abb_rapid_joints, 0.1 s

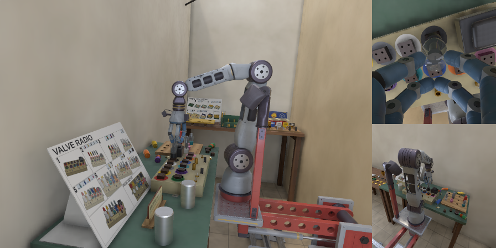R joints -11 -14 124 -1 69 116, 623 55 139, 1 -2 -100, -25 -97 1, 21, tips 18 -17 145, 18 20 146, -18 7 144, -18 -7 144. Torso joints 217. Base. Camera 406 1179 426, 15 -97 -18, -99 -16 4
MoveAbsJ [-11.2,-13.6,123.8,-1.2,69.4,116.2], vmax, fine, tool0;
g_MoveTo 20.8;
Set_thumb [18.0,-16.7,145.2];
Set_index [18.4,20.1,146.4];
Set_middle [-18.4,6.7,143.8];
Set_ring [-18.4,-6.7,143.8];
Set_torso [217.2];
Set_base [0.0,0.0,0.0];

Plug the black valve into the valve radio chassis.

MoveAbsJ [-11.0,-13.5,123.7,-1.1,69.5,116.1], vmax, fine, tool0;
g_MoveTo 21.8;
Set_thumb [18.0,-19.3,145.1];
Set_index [18.4,21.2,145.5];
Set_middle [-18.4,8.8,143.0];
Set_ring [-18.4,-8.8,143.0];
Set_base [0.0,0.2,0.0];
